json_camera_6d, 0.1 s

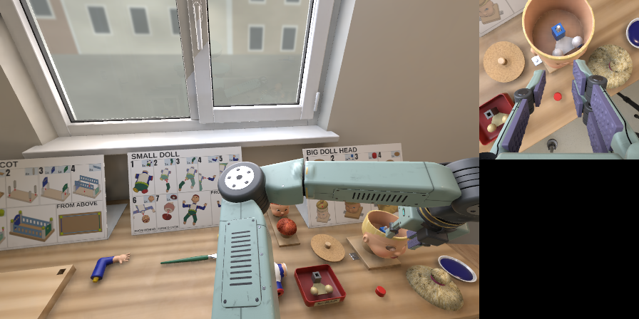R 402 188 479, 20 60 78, 91 18 -37, 33. Base. Head 20 28. Camera 575, 0 -88 -47
{"arm": {"position": [0.402, 0.188, 0.479], "rotation": [0.357, -0.782, 0.511, 0.913, 0.177, -0.367], "gripper": 0.033}, "base": [0.000, 0.000, 0.000], "head": [0.351, 0.489]}

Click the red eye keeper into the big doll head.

{"arm": {"position": [0.392, 0.206, 0.463], "rotation": [0.473, -0.761, 0.443, 0.843, 0.246, -0.478], "gripper": 0.033}, "base": [0.000, 0.000, 0.000], "head": [0.349, 0.488]}
